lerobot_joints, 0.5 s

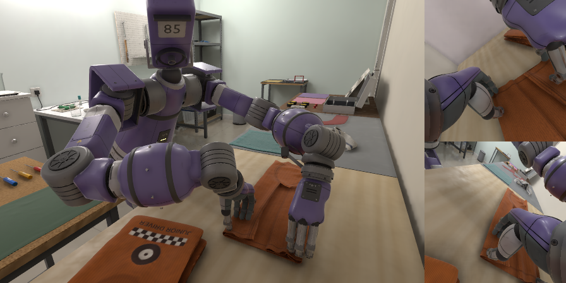R joints 97 47 -62 94 104 -80 -62, 496 -138 31, 0 0 -100, -21 98 0, 36, tips 15 22 124, 21 73 125, 4 72 125, -13 72 122. L joints 111 -3 -68 37 90 -65 -46, 646 -106 30, 0 0 -100, -21 98 0, 36, tips 15 -22 124, 21 -72 125, 4 -73 125, -13 -73 122. Torso joints 302. Base. Camera 796 -537 418, -64 69 -34, 74 67 -2
{"right_j1.pos": 96.7, "right_j2.pos": 47.1, "right_j3.pos": -61.6, "right_j4.pos": 93.9, "right_j5.pos": 104.4, "right_j6.pos": -80.0, "right_j7.pos": -62.0, "right_grip.pos": 37, "right_thumb_x.pos": 15.2, "right_thumb_y.pos": 21.5, "right_thumb_z.pos": 124.0, "right_index_x.pos": 20.6, "right_index_y.pos": 72.5, "right_index_z.pos": 125.3, "right_middle_x.pos": 4.0, "right_middle_y.pos": 72.1, "right_middle_z.pos": 125.2, "right_ring_x.pos": -12.8, "right_ring_y.pos": 72.4, "right_ring_z.pos": 121.8, "left_j1.pos": 111.0, "left_j2.pos": -2.8, "left_j3.pos": -68.2, "left_j4.pos": 36.9, "left_j5.pos": 89.9, "left_j6.pos": -65.1, "left_j7.pos": -46.5, "left_grip.pos": 37, "left_thumb_x.pos": 15.2, "left_thumb_y.pos": -21.8, "left_thumb_z.pos": 124.0, "left_index_x.pos": 20.9, "left_index_y.pos": -72.3, "left_index_z.pos": 125.1, "left_middle_x.pos": 4.2, "left_middle_y.pos": -72.6, "left_middle_z.pos": 125.1, "left_ring_x.pos": -12.6, "left_ring_y.pos": -72.7, "left_ring_z.pos": 122.0, "t1.pos": 302.4, "forward.pos": 0.0, "left.pos": 0.0, "turn_left.pos": 0.0}

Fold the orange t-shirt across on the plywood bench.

{"right_j1.pos": 95.8, "right_j2.pos": 47.0, "right_j3.pos": -61.8, "right_j4.pos": 93.6, "right_j5.pos": 104.0, "right_j6.pos": -79.4, "right_j7.pos": -62.7, "right_grip.pos": 37, "right_thumb_x.pos": 15.3, "right_thumb_y.pos": 21.3, "right_thumb_z.pos": 124.1, "right_index_x.pos": 20.5, "right_index_y.pos": 72.6, "right_index_z.pos": 125.2, "right_middle_x.pos": 4.0, "right_middle_y.pos": 72.0, "right_middle_z.pos": 125.2, "right_ring_x.pos": -12.8, "right_ring_y.pos": 72.4, "right_ring_z.pos": 121.7, "left_j1.pos": 110.4, "left_j2.pos": -3.1, "left_j3.pos": -68.1, "left_j4.pos": 36.2, "left_j5.pos": 89.7, "left_j6.pos": -64.6, "left_j7.pos": -47.2, "left_grip.pos": 38, "left_thumb_x.pos": 15.2, "left_thumb_y.pos": -21.6, "left_thumb_z.pos": 124.0, "left_index_x.pos": 20.9, "left_index_y.pos": -72.8, "left_index_z.pos": 125.1, "left_middle_x.pos": 4.2, "left_middle_y.pos": -72.6, "left_middle_z.pos": 125.1, "left_ring_x.pos": -12.6, "left_ring_y.pos": -72.8, "left_ring_z.pos": 121.9, "t1.pos": 302.4, "forward.pos": -0.1, "left.pos": 0.0, "turn_left.pos": 0.0}
